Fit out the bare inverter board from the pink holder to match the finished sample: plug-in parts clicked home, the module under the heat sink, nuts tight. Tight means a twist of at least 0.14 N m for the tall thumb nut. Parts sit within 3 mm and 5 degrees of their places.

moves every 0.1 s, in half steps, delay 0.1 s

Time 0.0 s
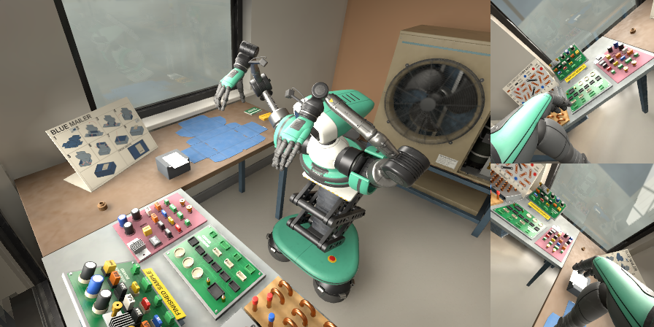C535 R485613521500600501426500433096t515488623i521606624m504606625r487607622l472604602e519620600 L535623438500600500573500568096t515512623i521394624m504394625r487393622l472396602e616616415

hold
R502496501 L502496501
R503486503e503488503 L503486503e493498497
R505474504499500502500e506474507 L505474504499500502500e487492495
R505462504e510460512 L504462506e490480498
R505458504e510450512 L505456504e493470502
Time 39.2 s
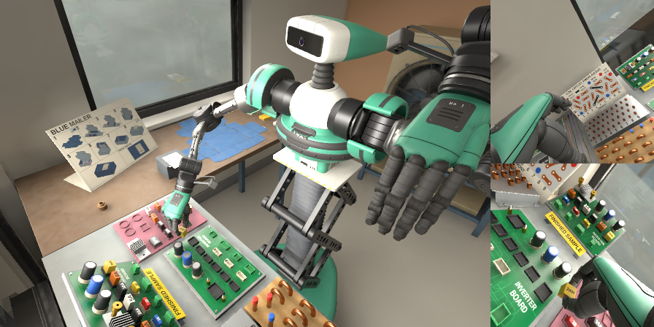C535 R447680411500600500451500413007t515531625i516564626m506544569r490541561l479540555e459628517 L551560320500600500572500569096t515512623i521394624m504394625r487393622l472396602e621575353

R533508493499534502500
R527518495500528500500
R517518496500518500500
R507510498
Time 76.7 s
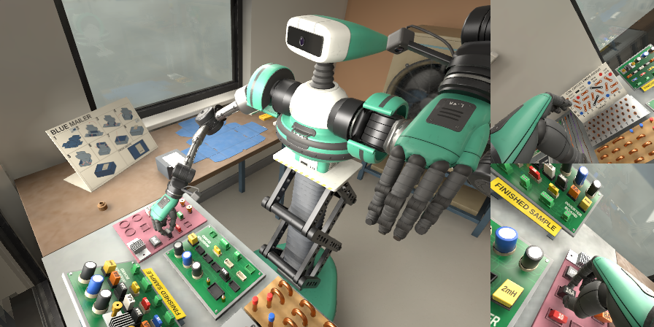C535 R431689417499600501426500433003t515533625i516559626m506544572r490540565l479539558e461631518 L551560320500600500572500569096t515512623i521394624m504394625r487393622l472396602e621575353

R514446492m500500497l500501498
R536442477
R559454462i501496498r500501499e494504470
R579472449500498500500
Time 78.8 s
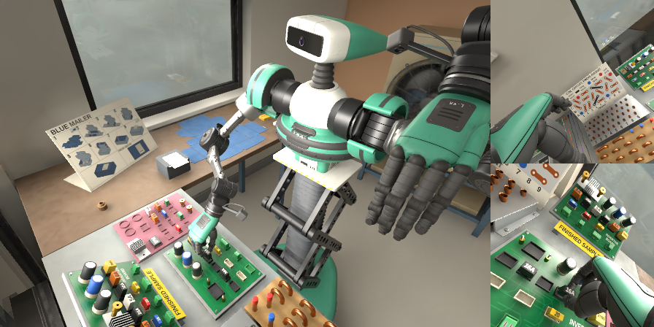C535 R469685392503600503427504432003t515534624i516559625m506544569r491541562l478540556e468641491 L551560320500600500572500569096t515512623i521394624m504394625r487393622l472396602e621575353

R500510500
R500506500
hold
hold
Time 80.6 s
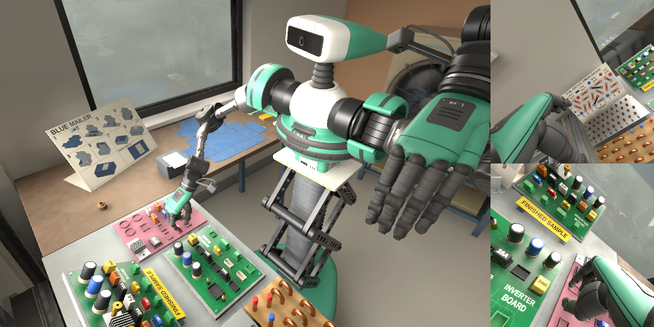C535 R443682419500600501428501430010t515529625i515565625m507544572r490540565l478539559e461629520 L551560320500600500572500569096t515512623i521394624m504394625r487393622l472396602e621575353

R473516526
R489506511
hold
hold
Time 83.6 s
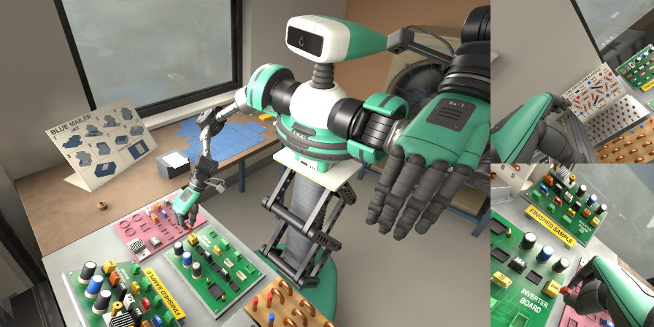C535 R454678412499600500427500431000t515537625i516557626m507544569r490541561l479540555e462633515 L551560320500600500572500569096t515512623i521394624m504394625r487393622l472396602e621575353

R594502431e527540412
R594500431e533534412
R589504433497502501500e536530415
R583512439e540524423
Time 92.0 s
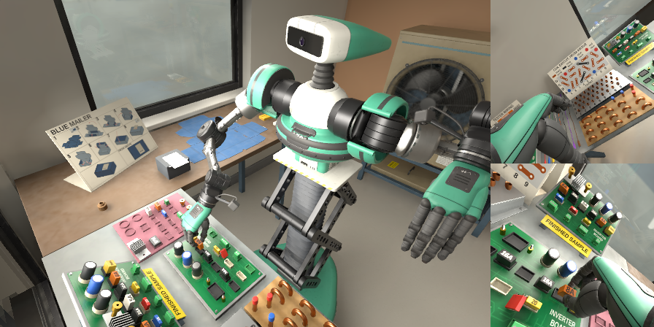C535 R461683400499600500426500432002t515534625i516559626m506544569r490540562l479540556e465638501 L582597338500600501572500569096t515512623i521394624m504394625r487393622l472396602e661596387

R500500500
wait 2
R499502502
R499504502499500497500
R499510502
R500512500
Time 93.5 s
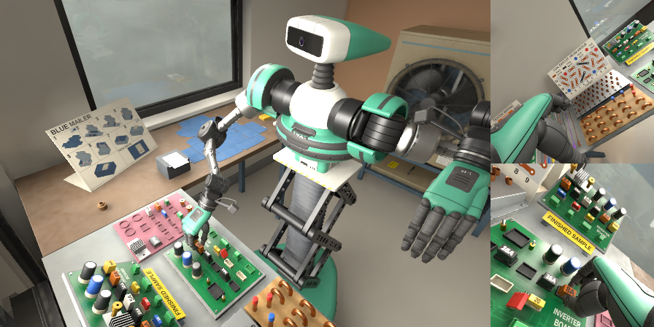C535 R461687400500600499426500432002t515534625i516559625m506544569r490540562l479540556e465639502 L582597338500600501572500569096t515512623i521394624m504394625r487393622l472396602e661596387

Rt501500500i500499500
Rt500499500i500501500
R502496501t500498500i500502500
R514472497500498500500t500498500i500503500
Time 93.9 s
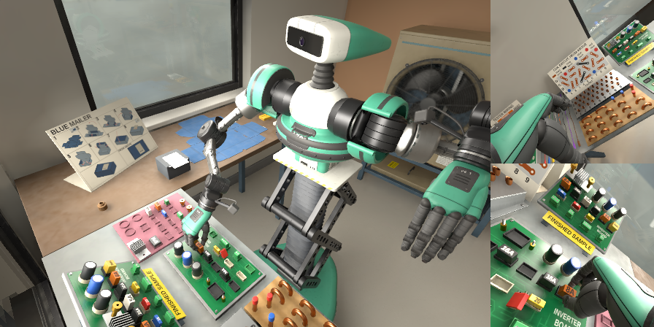C535 R461687400500600499426500432004t516533625i516560626m506544569r490540562l479540556e465639502 L582597338500600501572500569096t515512623i521394624m504394625r487393622l472396602e661596387

R531450492499496502500t500497500i500503500
R563454485501490503500t499492500i499508500m500500502r500500502l500500501
R589480480502488501500l500500502
R589506480502488501500m500500502r500500502
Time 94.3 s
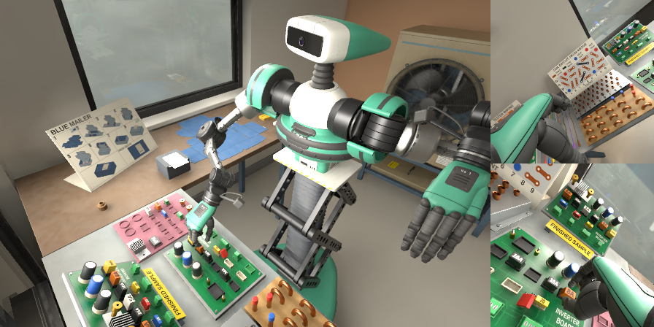C535 R467680399500600499428499430010t515529625i516565625m506544570r490540562l479540556e465639500 L582597338500600501572500569096t515512623i521394624m504394625r487393622l472396602e661596387

R570520486502490501500t500498500m500500502r500500502l500500502
R537518493m500500502r500500502
R514508497r500500502
Rm500500501l500500501
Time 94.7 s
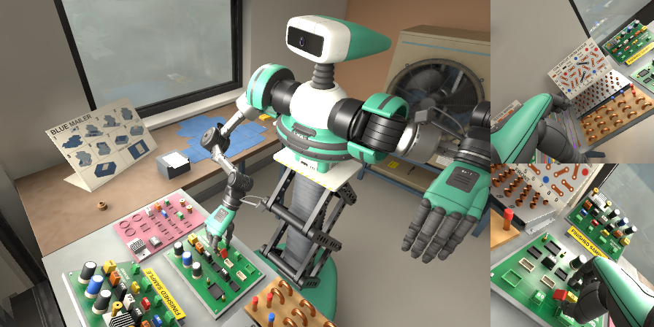C535 R482682395499600500433500425018t515524625i515570626m506544573r490540565l478539558e469643494 L582597338500600501572500569096t515512623i521394624m504394625r487393622l472396602e661596387

hold
hold
R497514501500502500500m500500501
R497530501500506500500e503502503
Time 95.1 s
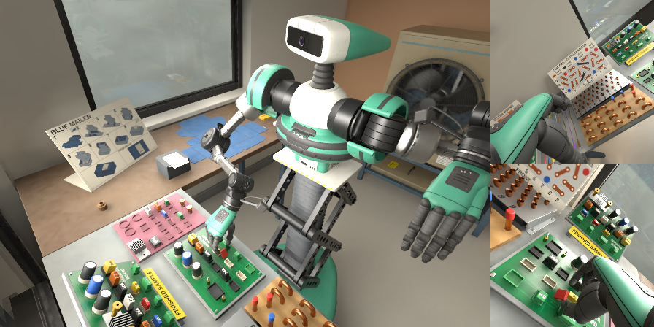C535 R482682395499600500433500426018t515524625i515570626m506544573r490540566l478539559e469643494 L582597338500600501572500569096t515512623i521394624m504394625r487393622l472396602e661596387

R497538501
R498532499498504499500
R499522502
hold
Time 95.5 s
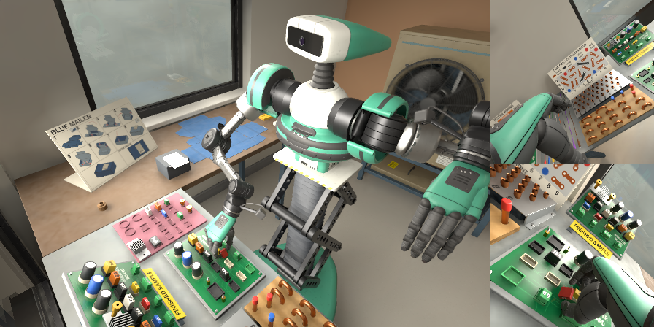C535 R481688395500600500431499428018t514523624i515570626m506544574r490540566l478539559e470643494 L582597338500600501572500569096t515512623i521394624m504394625r487393622l472396602e661595387

hold
hold
R500512500t502500500
R499512502501498503500
R501512503
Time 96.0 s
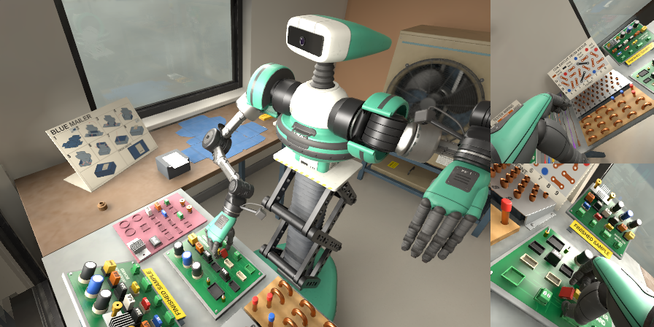C535 R482689395500600500431500428018t514524624i515570626m506544574r490540566l478539559e470644494 L582597338500600501572500569096t515512623i521394624m504394625r487393622l472396602e661595387

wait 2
R499512502t503499501
hold
Rt502503501i500495500
Rt501504501
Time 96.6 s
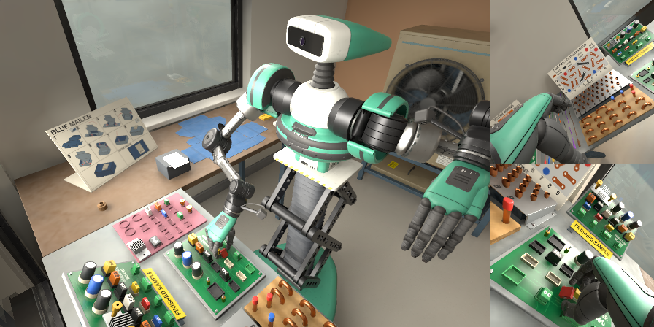C535 R482689395499600500431500427017t514524624i515570626m506544574r490540566l478539559e470644494 L582597338500600501572500569096t515512623i521394624m504394625r487393622l472396602e661595387

Rt501505500i500494500
Rt501506500i500494500
Rt501507500i500494500
Ri501494500
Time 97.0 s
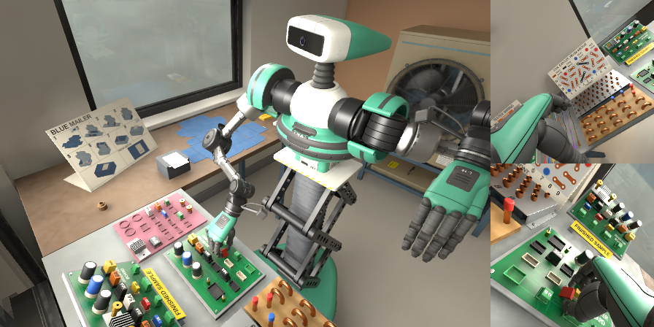C535 R482688395499600500431500427011t513526625i515561626m506544574r490540566l478539559e470644494 L582597338500600501572500569096t515512623i521394624m504394625r487393622l472396602e661595387

Rt502508499i501494500
Rt502507499i500496499
Rt503511497i501493497m500500498r500500498l501500499
Rt503513496i502491496m500500497r500500497l501500497
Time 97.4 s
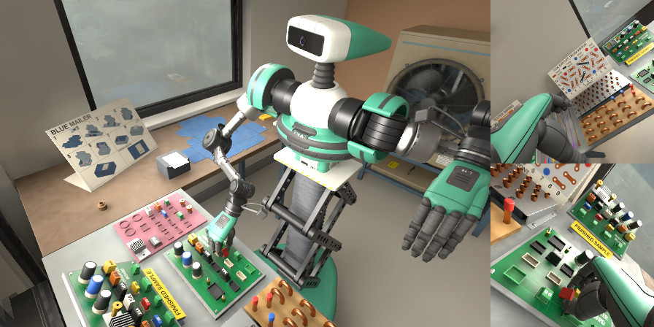C535 R482688395499600500431500427010t513527625i516559626m506544574r490540566l478539559e470644494 L582597338500600501572500569096t515512623i521394624m504394625r487393622l472396602e661595387

R495500502i501492497m500500497r500500497
R494474504t503514497m500500497r500500497l501500497
R488450515502500505500i501492498m500500497r500500497
R478442537508496512500m500500497r500500497l500500498
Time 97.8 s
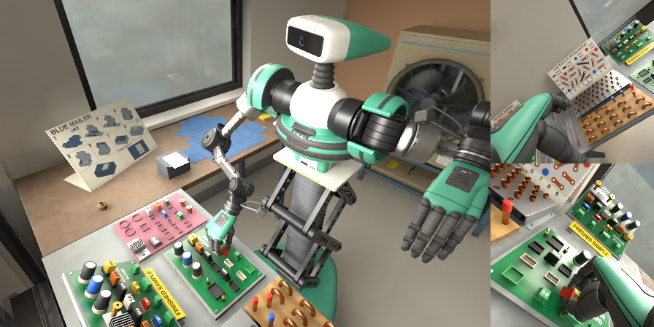C535 R481685396499600501431500427008t515529624i516559626m506544570r490540562l479540556e470643494 L582597338500600501572500569096t515512623i521394624m504394625r487393622l472396602e661595387

R464456561515494518500
R455474575517494523500t500510498i502489497m500500497r500501497l500500498e468468546
R450488582521494525500e470466553
R447494585522492526500m500500497r500501498l500501498e473464556
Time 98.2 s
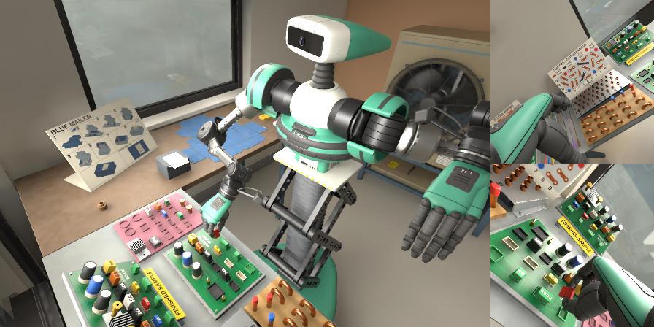C535 R474678409485598510434498425008t515529625i516560626m506544567r490540559l479540553e465639500 L582597338500600501572500569096t515512623i521394624m504394625r487393622l472396602e661595387

R447498585522492526500
R448502583522494527500t501511497m500500497r500501498
R452512578521494525500
R457526569518494522500m500501498r499501499l500501499
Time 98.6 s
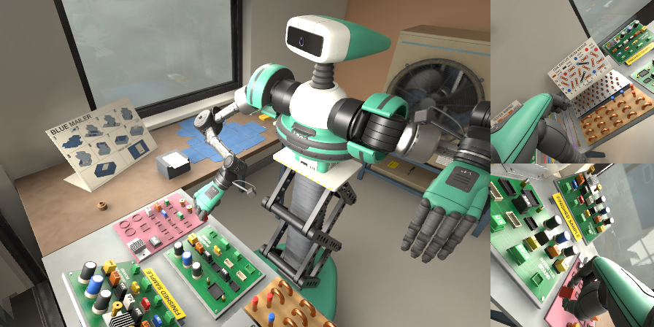C535 R462677426467592523438498422008t514529625i516559626m506545564r490541557l478541552e461632512 L582597338500600501572500569096t515512623i521394624m504394625r487393622l472396602e661595387

R468540552513496516500
R482550532509498510500
R491544514
R496524505
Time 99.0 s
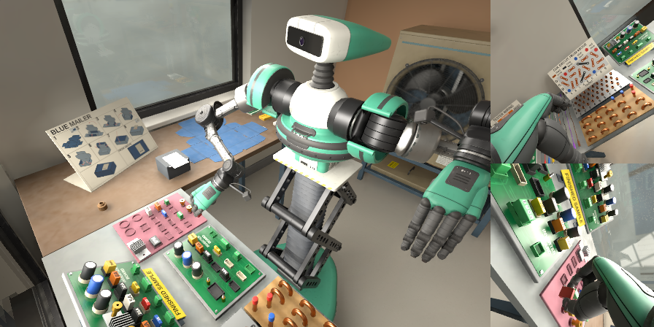C535 R456685436458586530440499420008t514529625i516560626m506546562r490542556l478542551e461629520 L582597338500600501572500569096t515512623i521394624m504394625r487393622l472396602e661595387

hold
hold
hold
R501502498501502503500
R501504498505502504500
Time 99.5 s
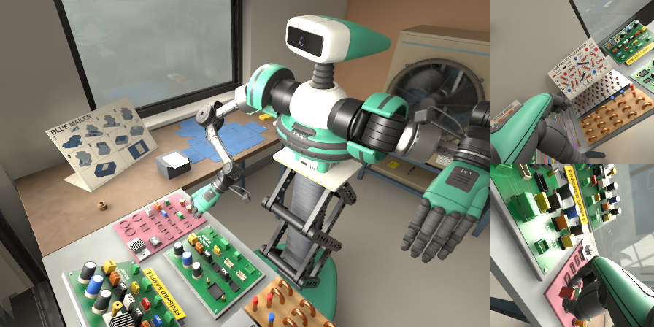C535 R456687436458586530440499420008t514529625i516560626m506546562r490542556l478542551e461629521 L582597338500600501572500569096t515512623i521394624m504394625r487393622l472396602e661595387

R503504497505502504500
R503504497504502506500
R503504499504502506500
R501504498504502506500
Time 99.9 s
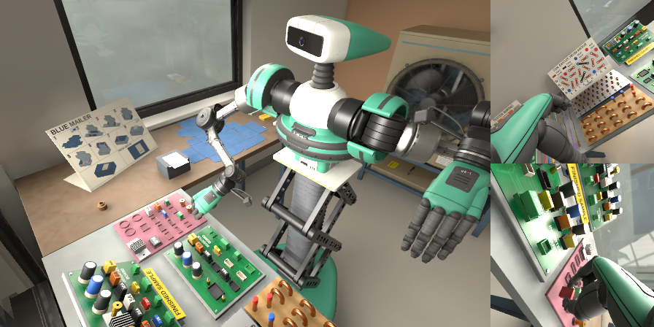C535 R457688436456583533439499421008t514529625i516560626m506546562r490542556l478542551e462631518 L582597338500600501572500569096t515512623i521394624m504394625r487393622l472396602e661595387

R501504498504502506500
R501506496505502504500e500504483
R501508498503502503500
R500510500
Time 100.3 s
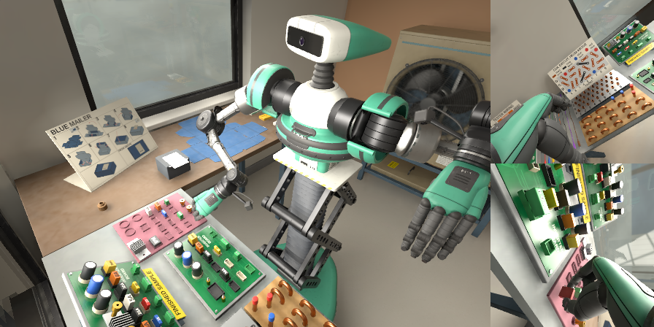C535 R457689435453580537438500422008t514529625i516560626m506546562r490542556l478542551e462633515 L582597338500600501572500569096t515512623i521394624m504394625r487393622l472396602e661595387

hold
hold
hold
R500502500t501508498i500492497r500501500
Rt500503499i500497499
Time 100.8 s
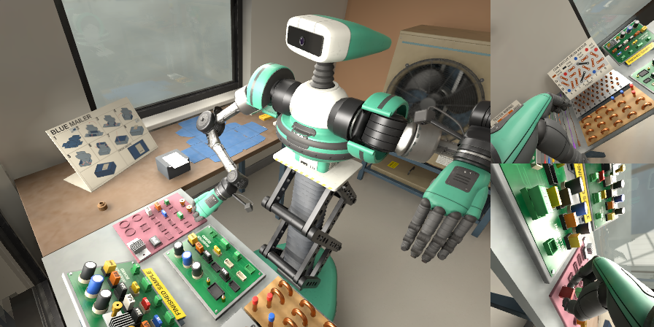C535 R457690435453580537438499422008t514529625i516560626m506546562r490542556l478542551e463633515 L582597338500600501572500569096t515512623i521394624m504394625r487393622l472396602e661595387

Rt500499500i500501500r500499500
Ri501501500r500499500
Rt500498500i500502500
R499496502t501498500i500502500
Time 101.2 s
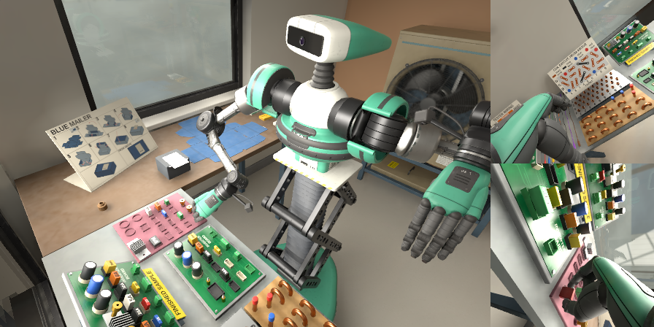C535 R457690435453580537438499422011t513527625i516561626m506546562r490542556l478542551e463633515 L582597338500600501572500569096t515512623i521394624m504394625r487393622l472396602e661595387

R500476500500498500500t501495500i500507500m500500502r500500501l500499501
R500456500501492503500i499508500m500498506r500498503
R503462503500482506500t501499500m500499504r500499506l501498505
R504484508499470508500m500500506r500499504l501499504
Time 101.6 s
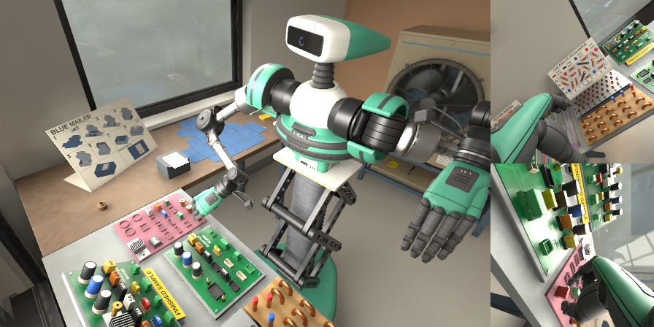C535 R457686435452580536440499420018t514523625i516567626m506545565r490541557l478541552e462632515 L582597338500600501572500569096t515512623i521394624m504394625r487393622l472396602e661595387

R505498508500464511500i500500499r500500503
R505500508500462513500i500499499r500500502l500500502
R505500508500464513500m500500502r500500502
R505502508498464510500m500500502r500500502l500500502
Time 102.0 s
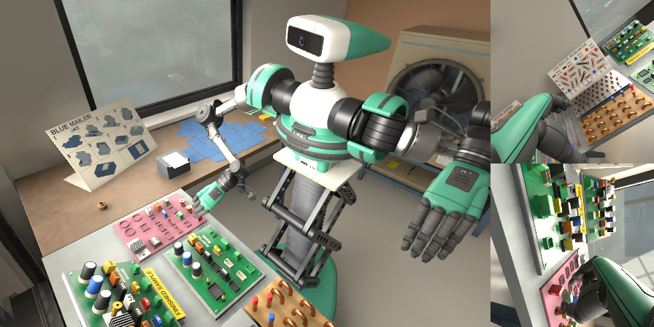C535 R457684436439576524459496409018t515524625i516569625m506545571r490540562l478539556e461627523 L582597338500600501572500569096t515512623i521394624m504394625r487393622l472396602e661595387

R505502508498462510500r500500502
R505502508498462512500m500500502r500500502l501500502
R505502510500462513500
R505500510500464511500m500499501
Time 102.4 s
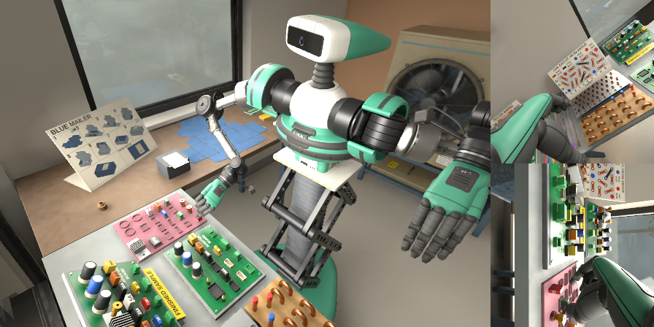C535 R458684437430571506485493401018t515524625i515569625m507544573r490540565l478539558e461621531 L582597338500600501572500569096t515512623i521394624m504394625r487393622l472396602e661595387

R503500510500464511500m500499501
R503500510498464512500
R503502510498462512500
R503500510498462510500
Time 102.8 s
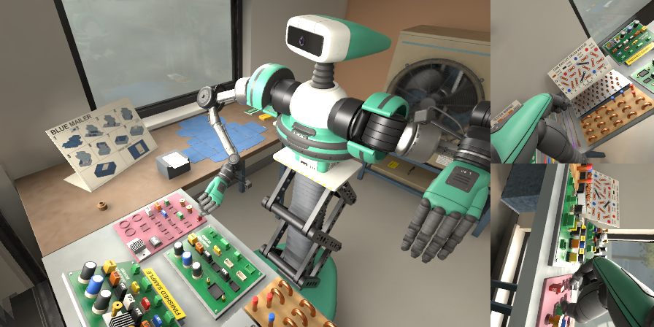C535 R459684438425565487511493401017t515524625i515569625m507543574r490540566l479539559e462614538 L582597338500600501572500569096t515512623i521394624m504394625r487393622l472396602e661595387

R503500510500462511500
R505500508500464513500
R505502508498464512500
R504500508498462512500
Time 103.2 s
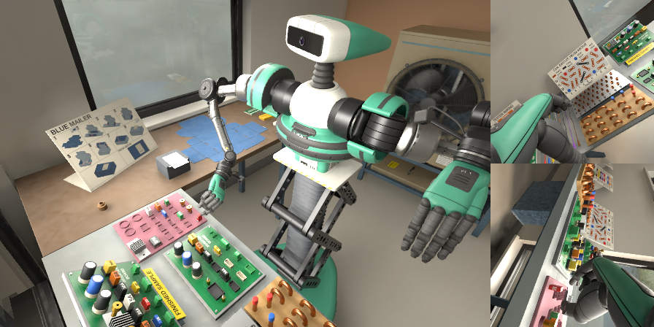C535 R460684439426558467537494407017t515524625i515569625m507543574r490540566l479539559e464607544 L582597338500600501572500569096t515512623i521394624m504394625r487393622l472396602e661595387

R501500509500462513500
R503500510500464513500
R503500510498464510500
R501502509498464510500
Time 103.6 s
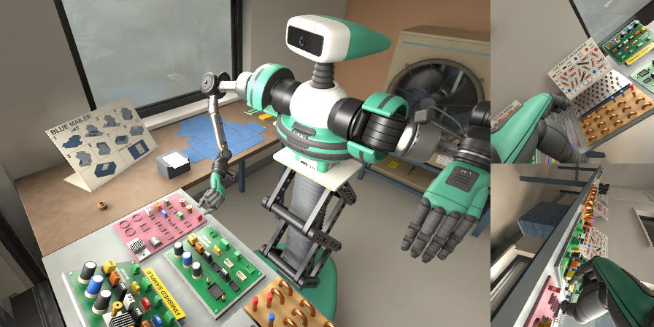C535 R461684441432552448560498420017t515524625i515569625m507543574r490540566l479539559e465602547 L582597338500600501572500569096t515512623i521394624m504394625r487393622l472396602e661595387

R499512508500470511500
R500520504499478508500
R504516501499486504500
hold
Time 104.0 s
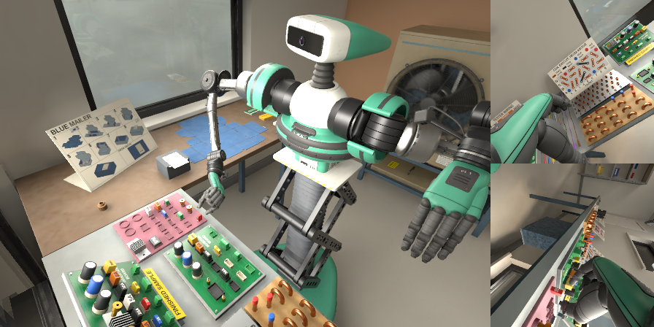C535 R462686442441548435575502434017t515524625i515569625m507543574r490540566l479539559e465601548 L582597338500600501572500569096t515512623i521394624m504394625r487393622l472396602e661595387

hold
hold
hold
R496504499497498503500t500504500i500498500
R494510498494494504500t500506500i500496500
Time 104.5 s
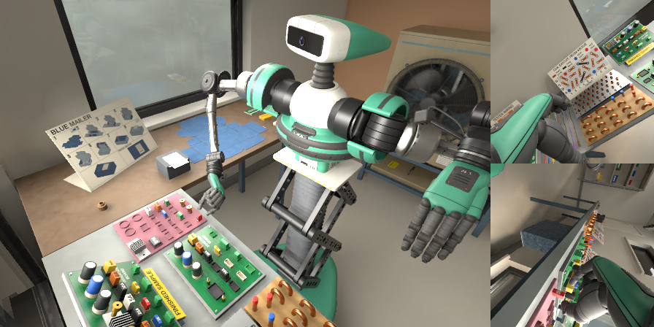C535 R462687442443547433577503436017t515524625i515569625m507543574r490540566l479539559e465601548 L582597338500600501572500569096t515512623i521394624m504394625r487393622l472396602e661595387

R494512498493492506500
R495512496493492506500t500501500i499500500
R493512495493492506500t500505498i500496499m500500499r500500499
R491512495493492506500t500501500i500498500m499500500r500500501
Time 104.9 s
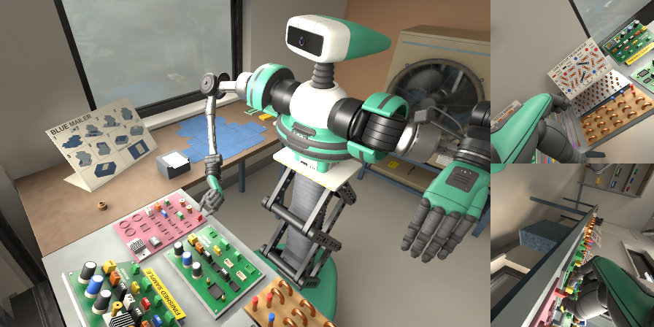C535 R461689441444542429580503439010t515529625i515566625m507543574r490540566l479539559e465604547 L582597338500600501572500569096t515512623i521394624m504394625r487393622l472396602e661595387

R488512487495494502500t500502500i500498500r500501500
R487514482497496501500t500505499i500496499m500500498r500501499l500500499
R490508486t500499500i500499500m500501500r500500501l500499500
Rm500500501r500500501
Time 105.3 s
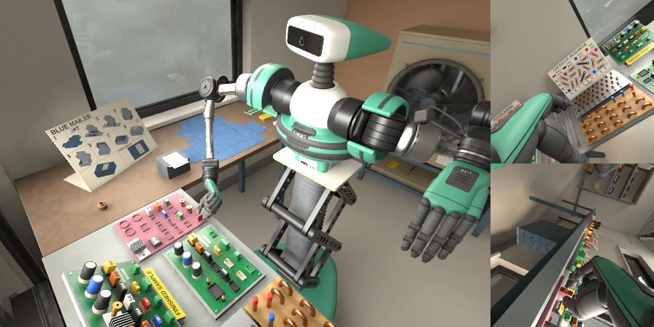C535 R459691439447538425582503443005t515533624i515563625m506543573r490541565l479539559e464607544 L582597338500600501572500569096t515512623i521394624m504394625r487393622l472396602e661595387

Rl500500501
R500500500m500500501
hold
Rt500505500i500496500
hold
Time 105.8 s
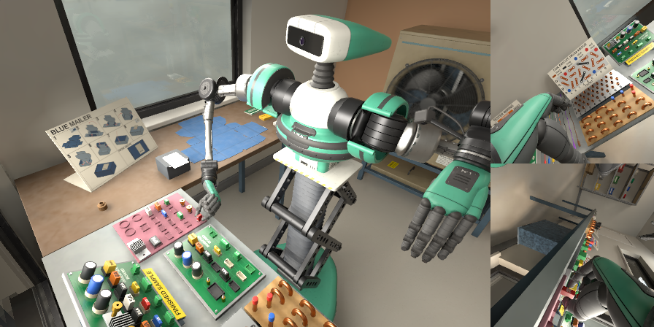C535 R458692438447538425582503443008t515530624i516563625m506543574r490541567l478539560e463608543 L582597338500600501572500569096t515512623i521394624m504394625r487393622l472396602e661595387

Rt500505500i500496500
Rt500504500i500496500
Rt500504500i500496500
Rt500504500i501495500
